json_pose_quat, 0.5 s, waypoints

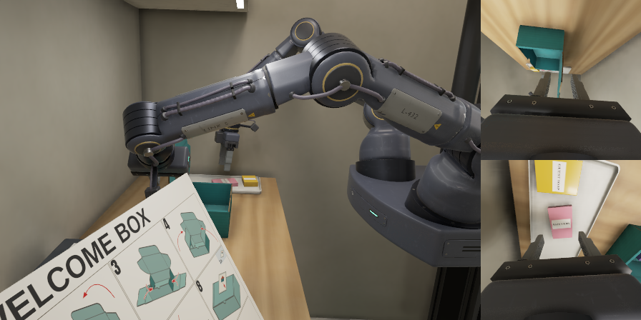R 516 -402 879, 12 2 -99, -20 98 -1, 69. L 654 56 972, -6 -76 -64, 100 -8 -1, 40. Base. Camera 559 813 1222, -8 -96 -26, -100 7 4
{"right": {"position": [0.516, -0.402, 0.879], "rotation": [0.060, -0.102, 0.993, 0.003], "gripper": 0.069}, "left": {"position": [0.654, 0.056, 0.972], "rotation": [0.285, 0.664, 0.616, -0.312], "gripper": 0.040}, "base": [0.000, 0.000, 0.000]}

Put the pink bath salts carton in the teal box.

{"right": {"position": [0.509, -0.400, 0.821], "rotation": [0.062, -0.106, 0.992, 0.008], "gripper": 0.075}, "left": {"position": [0.654, 0.056, 0.971]}}
